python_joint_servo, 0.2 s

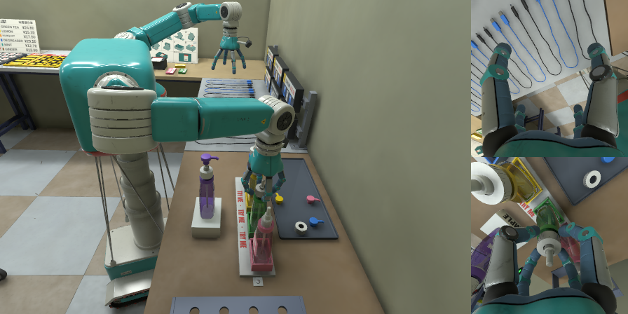R joints 48 107 -52 109 104 -79 117, 353 -523 164, 0 0 -100, -17 -99 1, 41, tips 0 -27 122, 27 0 123, 0 27 123, -27 0 123. L joints 105 49 -74 91 -70 97 -25, 463 139 294, 0 0 -100, 0 -100 0, 126, tips 0 73 123, 73 0 123, 0 -73 123, -73 0 123. Torso joints 413. Base. Camera 118 -954 602, 28 77 -57, 95 -31 5
right.servo_j([0.836, 1.874, -0.908, 1.904, 1.822, -1.380, 2.042])
right.gripper.move(0.041)
right.move_thumb(0.000, -0.027, 0.122)
right.move_index(0.027, 0.000, 0.123)
right.move_middle(0.000, 0.027, 0.123)
right.move_ring(-0.027, 0.000, 0.123)
left.servo_j([1.838, 0.858, -1.299, 1.584, -1.216, 1.688, -0.429])
left.gripper.move(0.126)
left.move_thumb(0.000, 0.073, 0.123)
left.move_index(0.073, 0.000, 0.123)
left.move_middle(0.000, -0.073, 0.123)
left.move_ring(-0.073, 0.000, 0.123)
torso.move(0.413)
base.move(0.000, 0.000, 0.000)

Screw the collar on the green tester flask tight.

right.servo_j([0.820, 1.876, -0.894, 1.905, 1.821, -1.377, 1.536])
right.move_index(0.026, 0.000, 0.123)
